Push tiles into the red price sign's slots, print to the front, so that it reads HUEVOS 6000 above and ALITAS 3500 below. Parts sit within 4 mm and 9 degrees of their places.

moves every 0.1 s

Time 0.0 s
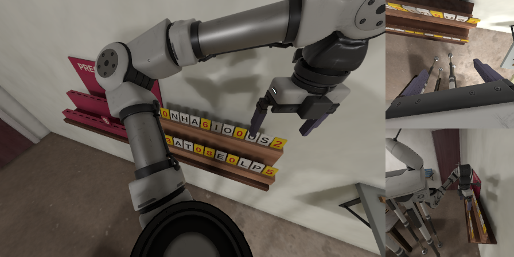C547 R552567305500600501600500501110e468538321 E499548

hold
B501501500
B502505500
B504510500
B506515500
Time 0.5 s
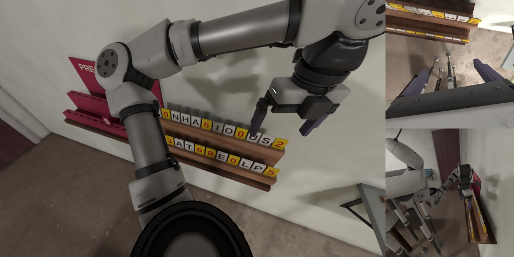C547 R552567305500600501600500501110e467538321 E499548

B508519500
B510524499
B512528499
B513532500
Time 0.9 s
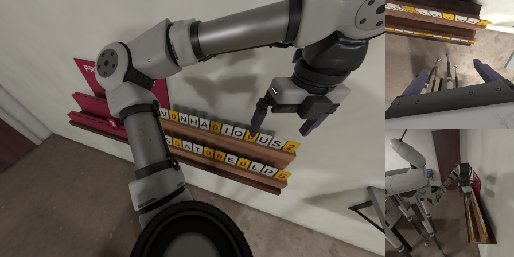C547 R552567305500600501600500501110e467538321 E499548

B515535500
B516537500
B517540499
B517542499
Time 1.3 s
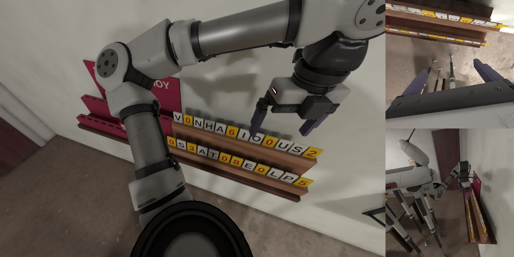C547 R552567305500600501600500501110e467538321 E499548

B518543499
B518543500
B518543500
B518543500
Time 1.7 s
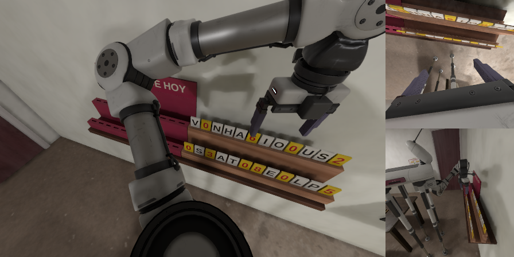C547 R552567305500600501600500501110e468538321 E499548

B518542499
B517540499
B516538499
B515536500
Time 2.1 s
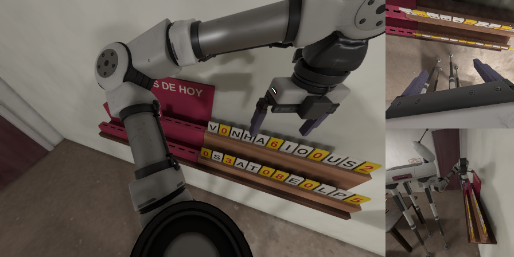C547 R552567305500600501600500501110e468538321 E499548

B514533500
B512529500
B511525499
B509520499
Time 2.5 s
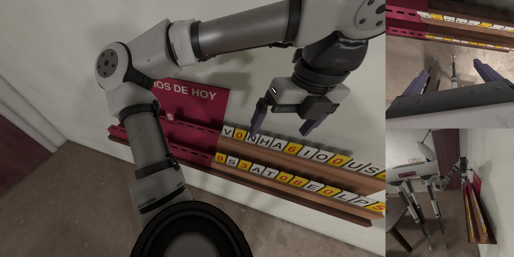C547 R552567305500600501600500501110e468538321 E499548

B507516500
B505511500
B503507500
hold
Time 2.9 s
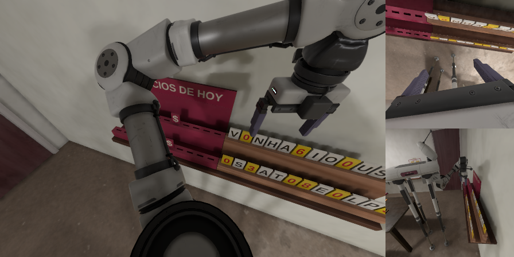C547 R552567305500600501600500501110e468538321 E499548

hold
hold
hold
hold
E494501
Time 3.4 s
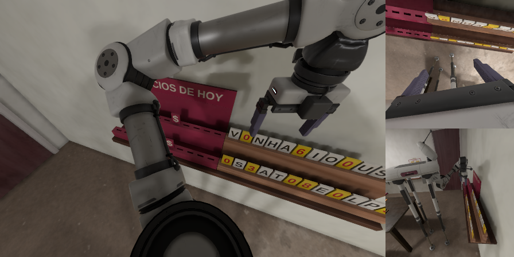C547 R552567305500600501600500501110e468538321 E499548

E474505
E445511
E423515
E421515
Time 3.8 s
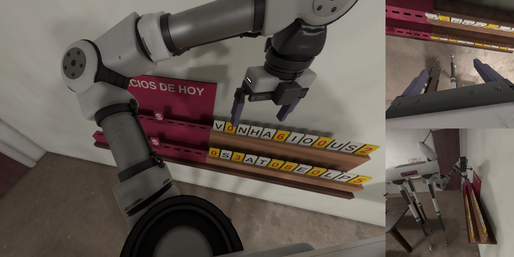C549 R538567313500600501598500519110e452537314 E489550

E442511
hold
hold
hold
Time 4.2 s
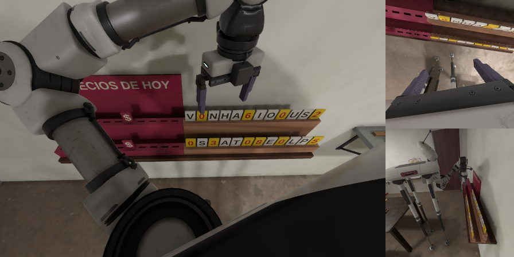C551 R521566319500600501592500538110e436537303 E477552

hold
hold
hold
R501502503500495500460
R503504507500489500460
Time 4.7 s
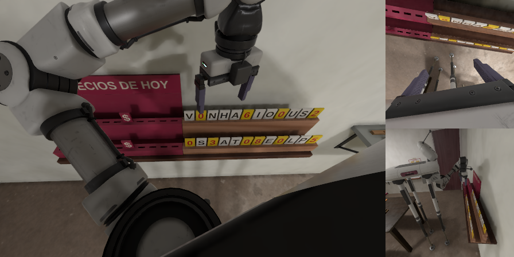C551 R521566320500600501591500541110e436536303 E477552

R505506513500484500460
R506507517500482500500
R508510522500481500460e507497505
R509514525500481500460e510507515
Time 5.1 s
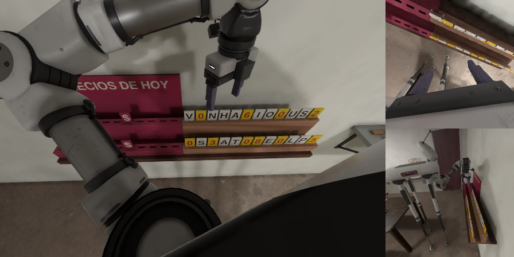C551 R523569327499600500578500563077e439534304 E477552

R511516528500481500460e511509517
R511518528500481499463
R510519528501481499500e510505512
R509520527501482500500e510514518
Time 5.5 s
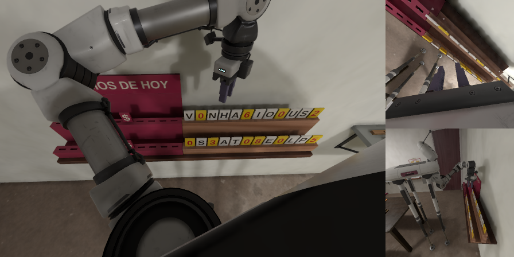C551 R528577339500600500557500582026e443537310 E477552

R509522525500482500500e510515517
R508523522500481500500e510509512
R507522518500481500500e507504507
R505521513500481500500
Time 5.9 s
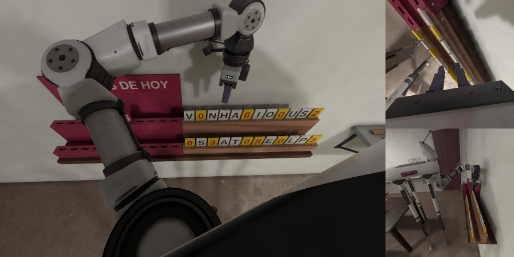C551 R531587348500600499532501595026e448541316 E477552

R503519509501481500500e502506504
R502516505501482500500e500516508
R501513502500484500500e499514506
R501509501500487500500
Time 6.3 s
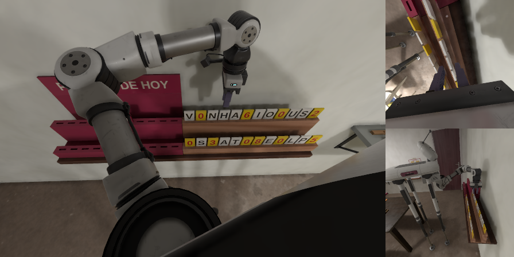C551 R532594351500600500505500600026e448545318 E477552

R500505500500492500500
R500501500
hold
hold
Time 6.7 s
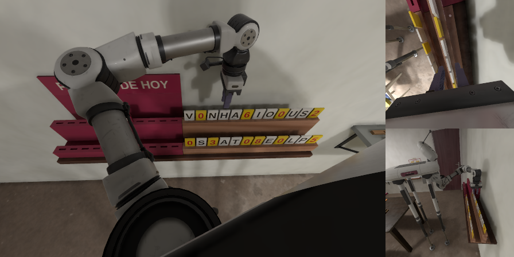C551 R532595351500600500498500600026e448545318 E477552

R501505499
R501511498
R501518497
R501521497
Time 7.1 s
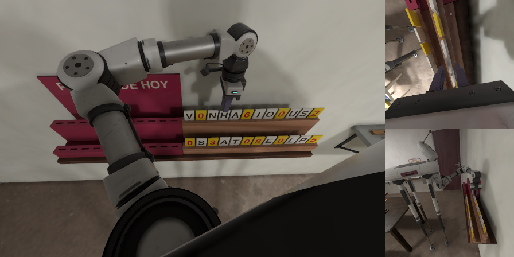C551 R533601350500600500499500600026e448547319 E477552

R501521499
R501518499
R500515500
R500511500
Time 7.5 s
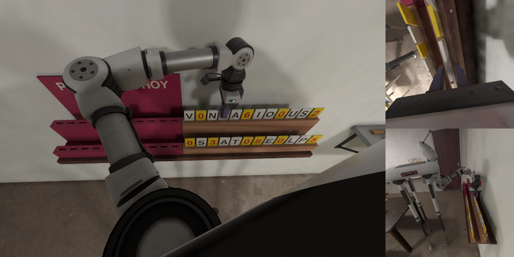C551 R533608350500600500499500600026e447550320 E477552

R500507500
hold
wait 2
R500499500500500500474
hold
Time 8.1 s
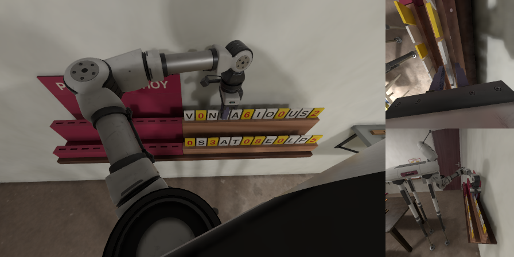C551 R533609350500600500499500600026e447551320 E477552

R500500500
hold
hold
hold
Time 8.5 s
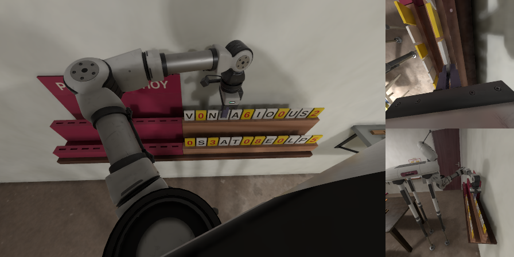C551 R533609350500600500499500600005e447551320 E477552

hold
hold
R500496500
R500489500
R500478500
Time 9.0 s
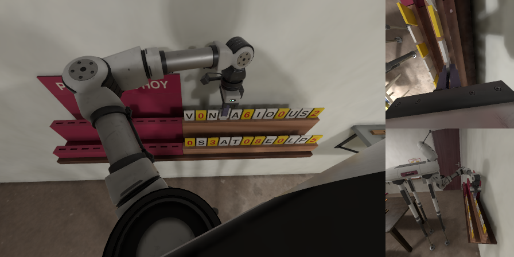C551 R533606350500600500499500600005e447550320 E477552

R500467500
R498462500
R495462499
R486469499
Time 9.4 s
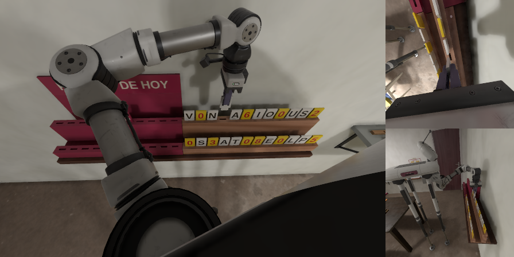C551 R532590350500600500499500600005e448544317 E477552

R475480499
R462490500
R452496499
R446499498500500500500
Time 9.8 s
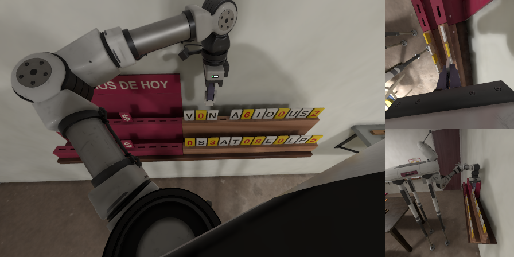C551 R514586350500600500498500600005e437544309 E477552

R445500498
R445501498
R445501499
R445500499500500500500
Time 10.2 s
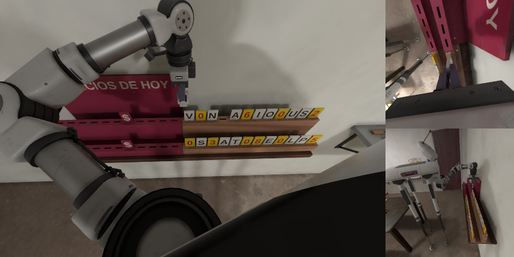C551 R490586349500600500498500600005e423549295 E477552

R445500499e478503464
R445500499e482495461
R445499498e485498465
R445500498e486504468
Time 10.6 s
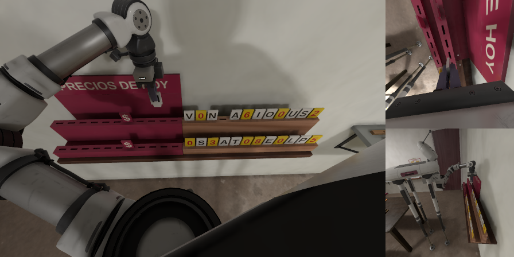C551 R466586349501600500499500600005e414549279 E477552

R445500499e491495468
R445500499e493494470
R446500499e493501476
R445500499e493507480
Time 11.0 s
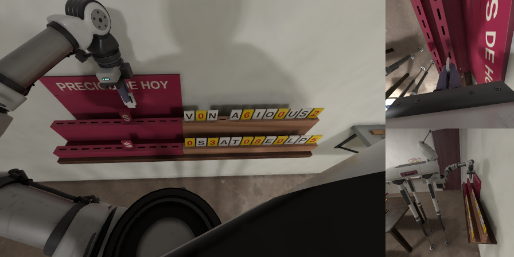C551 R442586349501600500498500600005e410549267 E477552

R445500499e495506484
R445500498e496504486
R446500499e500493486
R445500499e501492489
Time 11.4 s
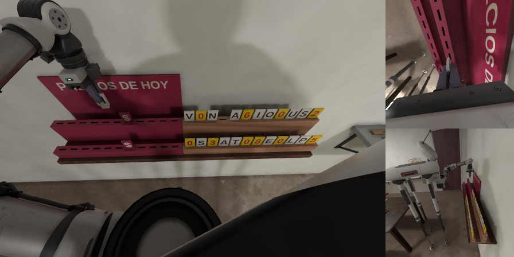C551 R419586348501600499498501600005e409550261 E477552

R445500499e500498494
R445500499501500500500e499503499
R445500499
R445502499
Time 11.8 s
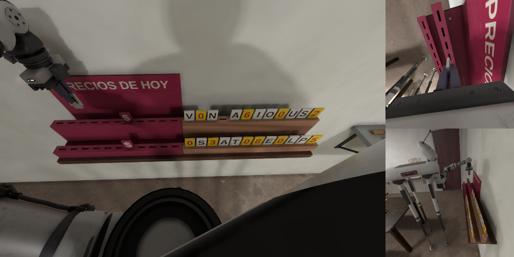C551 R395586348501600500499500600005e409550260 E477552

R445504499
R447508500
R449515500
R457522500
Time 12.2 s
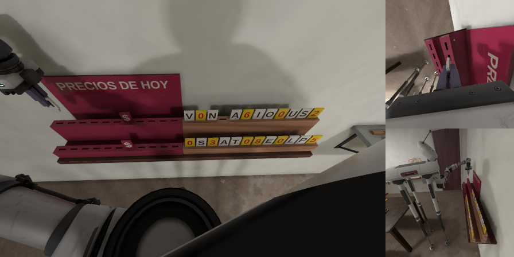C551 R372591347501600500498500600005e409553267 E477552

R470527500
R483527501
R493522501
R499514501
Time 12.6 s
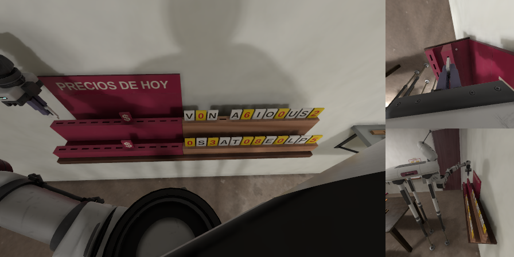C551 R366601347500600500499500600005e408559269 E477552

hold
R500501500
hold
hold
R502505498
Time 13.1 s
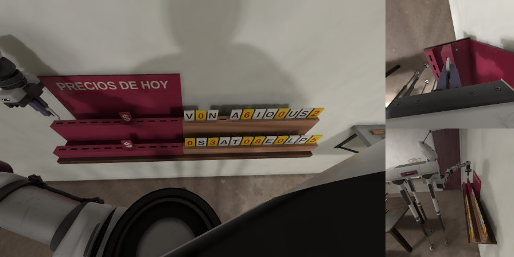C551 R366602347500600500499500600005e408559269 E477552

R502510496
R501511497
R501508499
R501506500
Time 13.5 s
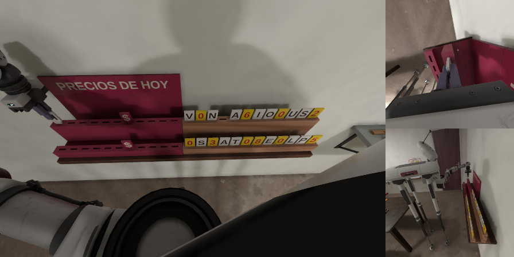C551 R366606346500600500499500600005e407561267 E477552

R500506500
R500507500
R500507500
R500506500
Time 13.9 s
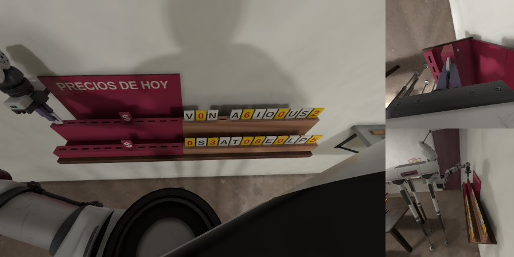C551 R366608346500600500499500600005e407562266 E477552

hold
hold
hold
R500504500
R500507500
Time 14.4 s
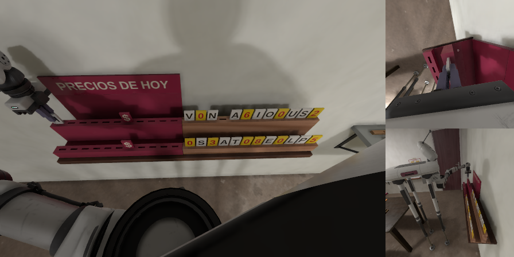C551 R366609346500600500499500600005e407563266 E477552

R500508500
R500509500
hold
hold
R499501501500500500500
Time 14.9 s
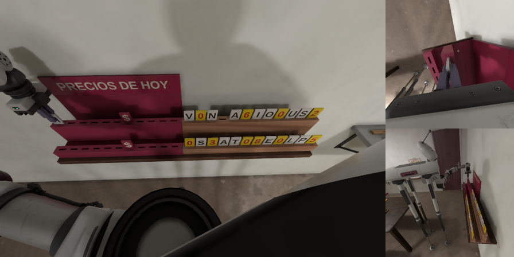C551 R366609346499600500499500600005e406563266 E477552

hold
hold
hold
R500500500500500500500
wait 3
R500500500500500500511
hold
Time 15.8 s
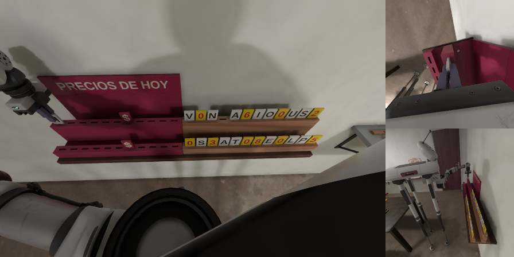C551 R366609346499600500499500600005e407563266 E477552

hold
hold
hold
hold
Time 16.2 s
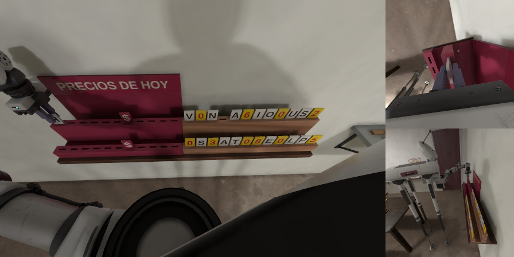C551 R366609346499600500499500600016e407563266 E477552

R500498500500500500510
R500490500500500499500
R503482500
R510474500
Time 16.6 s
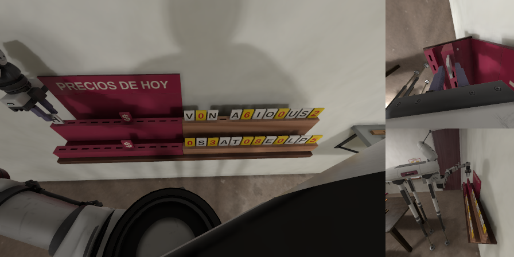C551 R367604346500600500499500600026e407561266 E477552

R520472500
R534480501
R546490502
R554497502
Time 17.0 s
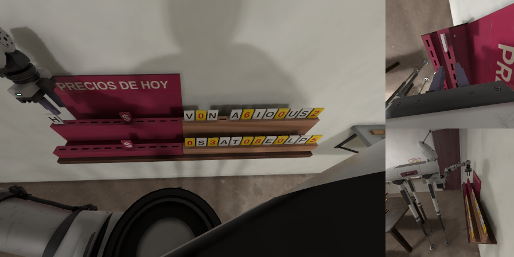C551 R383596347500600500498500600026e407556262 E477552

R557499502
R558500501
R558501501
R557500502
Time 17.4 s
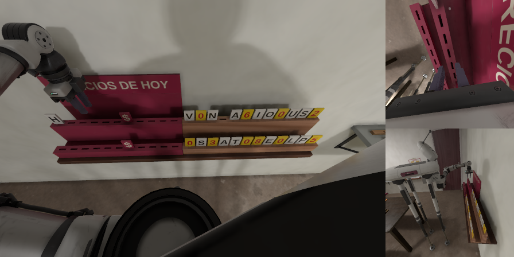C551 R408596347500600500499500600026e407555257 E477552

R557500502
R558500502
R558500502
R557500503
